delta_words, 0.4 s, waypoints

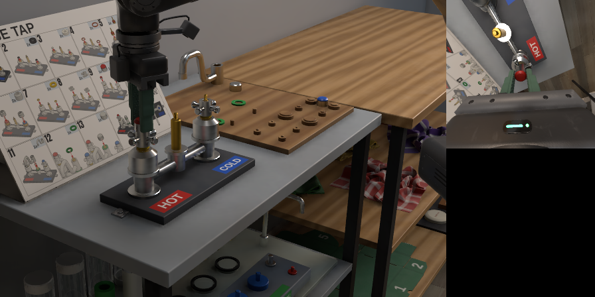R -128 400 1028, 0 100 0, 52 0 -86, 24. Base. Camera 546, 1 40 92, 100 -1 0

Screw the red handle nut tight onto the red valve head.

R right 0 cw 6 close 24 B500500500
